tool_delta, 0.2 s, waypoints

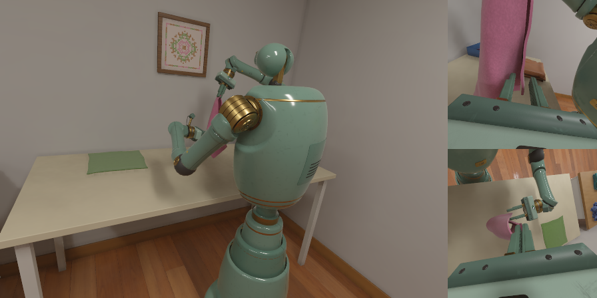R -11 116 1283, -26 84 -47, -80 -47 -38, 3. L -30 327 1225, 85 14 50, 50 0 -86, 29. Base. Camera 564, 3 31 95, 99 -11 0

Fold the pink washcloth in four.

R500500500500500500499 L501500509500500500500 B500500500
